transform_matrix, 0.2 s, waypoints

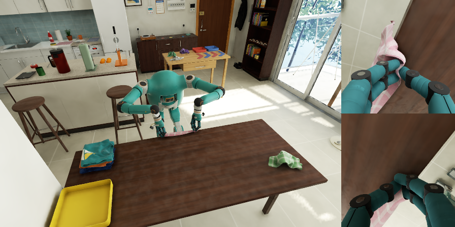R 576 -130 27, 17 16 -97, -82 -52 -23, 0, tips 0 -3 145, 12 2 146, -12 7 146. L 571 139 30, 17 -13 -98, 92 38 11, 0, tips 0 8 146, 12 -5 147, -12 -5 146. Base. Camera 1603 -232 959, -81 14 -58, 20 98 -5
right matrix: 0.547 -0.820 0.168 0.576 -0.836 -0.525 0.162 -0.130 -0.045 -0.229 -0.972 0.027; gripper: 0.000; thumb: 0.000 -0.003 0.145; index: 0.012 0.002 0.146; middle: -0.012 0.007 0.146
left matrix: -0.353 0.920 0.168 0.571 0.918 0.375 -0.129 0.139 -0.182 0.109 -0.977 0.030; gripper: 0.000; thumb: 0.000 0.008 0.146; index: 0.012 -0.005 0.147; middle: -0.012 -0.005 0.146
base: 0.000 0.000 0.000

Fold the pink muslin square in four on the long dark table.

right matrix: 0.547 -0.820 0.167 0.576 -0.836 -0.525 0.162 -0.129 -0.045 -0.228 -0.973 0.026; thumb: 0.000 0.006 0.140; index: 0.012 -0.004 0.143; middle: -0.012 -0.001 0.143
left matrix: -0.350 0.919 0.184 0.571 0.918 0.375 -0.127 0.140 -0.186 0.124 -0.975 0.031; thumb: 0.000 -0.003 0.140; index: 0.012 0.004 0.143; middle: -0.012 0.003 0.143
base: 0.022 0.000 0.002
